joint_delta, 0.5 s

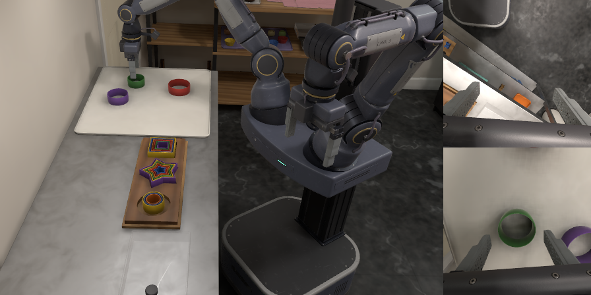R joints 37 27 -13 78 -9 61 -13, 382 -581 67, 0 0 -100, 52 85 0, 78. L joints -16 0 -17 88 -20 92 -2, 372 326 292, 0 0 -100, 0 100 0, 110. Torso joints 438. Base. Camera 953 841 833, -46 -66 -60, -84 54 4

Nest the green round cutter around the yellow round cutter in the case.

R502507499507500483500500 B500500500
